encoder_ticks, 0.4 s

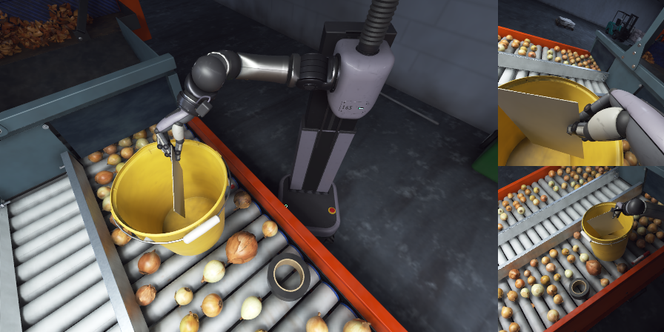R joints 143 83 62 95 59 91 -86, 484 -491 1214, 45 5 -89, 14 -99 1, 0, tips 12 34 105, 18 42 105, 3 45 105, -10 39 101. Torso joints 826. Camera 802 -263 1620, -60 -10 -79, -13 99 -3
3680,2989,2756,3128,2722,3079,1068,0,12,34,105,18,42,105,3,45,105,-10,39,101,826

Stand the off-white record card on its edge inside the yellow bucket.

3602,3005,2690,3092,2745,3021,1176,0,15,46,102,17,38,103,3,43,104,-11,39,101,826
